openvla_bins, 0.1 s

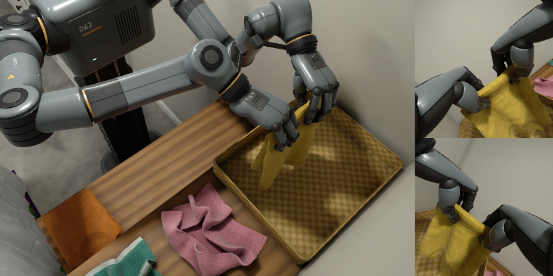R 155 -8 690, 37 60 71, 71 30 -63, 4, tips 18 41 122, 25 60 125, 6 61 124, -13 56 121. L 220 -48 716, 7 82 57, -45 -49 75, 3, tips 16 -35 124, 24 -54 125, 6 -54 126, -13 -49 122. Base. Camera 2010, 2 -49 -87

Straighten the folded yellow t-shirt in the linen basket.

124 121 126 126 130 127 0 128 128 128 128 128 128 128 128 128 128 128 128 124 121 126 126 129 127 0 128 128 128 128 128 128 128 128 128 128 128 128 128 128 128
